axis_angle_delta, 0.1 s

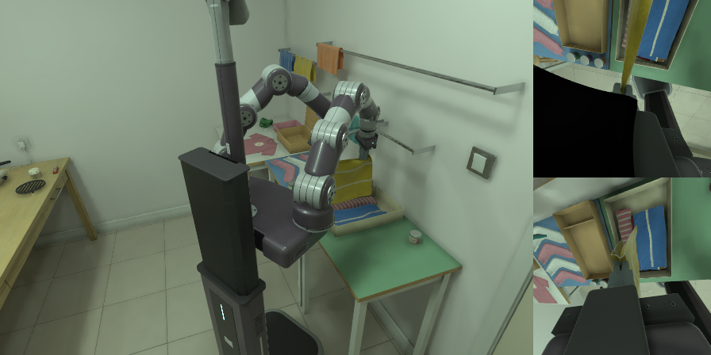R 580 -80 297, 20 13 -97, -53 -82 -22, 3. L 432 10 299, 10 18 -98, -53 -82 -20, 8. Base. Camera -569 -632 927, 61 61 -50, 68 -73 -6

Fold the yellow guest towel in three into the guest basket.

right position: 0.0 0.0 0.0; rotation: -0.14 -0.96 0.26 0.1; gripper: 0.3
left position: 0.0 0.0 0.0; rotation: 0.51 0.85 -0.14 0.1; gripper: 0.6
base: 0.0 0.0 0.0
